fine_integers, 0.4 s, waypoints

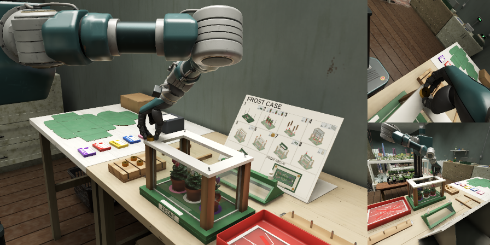R 401 -44 213, 2 -1 -100, -34 94 -1, 16, tips 12 33 124, 24 66 125, 6 62 124, -11 43 56, -22 42 51. Base. Camera -140 -849 565, 61 73 -30, 77 -64 1
40052,-4426,21251,-5457,30785,-162,1569,1225,3312,12408,2353,6577,12537,572,6185,12444,-1053,4280,5551,-2195,4197,5065,0,0,0

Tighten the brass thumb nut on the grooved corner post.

39554,-4546,21284,-5240,30879,-45,1890,1201,3062,12399,2354,6762,12530,652,6337,12456,-1077,4308,5518,-2131,4140,5089,1,3,2
